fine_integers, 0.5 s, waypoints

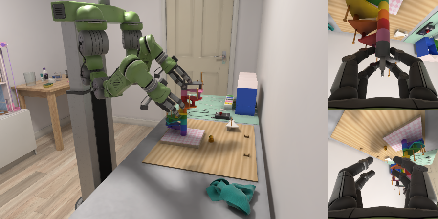R 497 -284 1013, 41 58 -71, -82 57 0, 44, tips 18 -30 147, 18 30 146, -18 29 146, -18 -30 147. L 494 -75 1076, 69 17 -70, -23 97 1, 28, tips 18 20 146, 18 -23 146, -18 -7 147, -18 7 147. Base. Camera 762 -1156 1310, -32 89 -31, 94 33 -1
49719,-28363,101261,-11123,21315,4560,4423,1840,-2986,14657,1842,3037,14640,-1842,2934,14621,-1842,-2990,14655,49360,-7509,107630,-2713,23407,1207,2785,1841,2043,14615,1842,-2342,14618,-1842,-699,14700,-1842,737,14691,0,0,0

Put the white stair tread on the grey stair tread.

49734,-28370,101260,-11123,21317,4562,4403,1840,-3007,14656,1842,3082,14668,-1842,2945,14615,-1842,-2959,14648,48328,-7769,108737,-2716,23400,1207,5164,1841,3173,14624,1842,-3495,14627,-1842,-2945,14637,-1842,2932,14627,0,-12,2
